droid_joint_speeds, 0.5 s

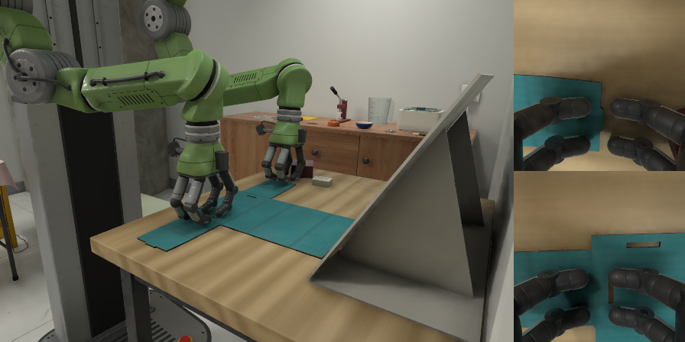R joints -28 -3 26 74 141 119 71, 433 -8 2, 0 1 -100, -11 99 1, 15, tips 18 -16 131, 18 15 131, -18 15 130, -18 -16 131. L joints 18 -10 16 94 141 127 35, 400 270 4, 1 -11 -99, -11 99 -11, 15, tips 18 16 131, 18 -15 130, -18 -15 130, -18 15 130. Torso joints 777. Base. Camera 891 -385 262, -64 72 -27, 75 66 1

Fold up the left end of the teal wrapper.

[0.00, 0.05, -0.06, -0.05, 0.05, -0.09, 0.05, 0.88, 0.000, 0.000, 0.000, 0.000, 0.000, 0.000, 0.000, 0.000, 0.000, 0.000, 0.000, 0.000, -0.03, 0.02, -0.03, -0.03, 0.04, -0.06, 0.07, 0.88, 0.000, 0.000, 0.000, 0.000, 0.000, 0.000, 0.000, 0.000, 0.000, 0.000, 0.000, 0.000, -0.001, 0.000, 0.000, 0.000]
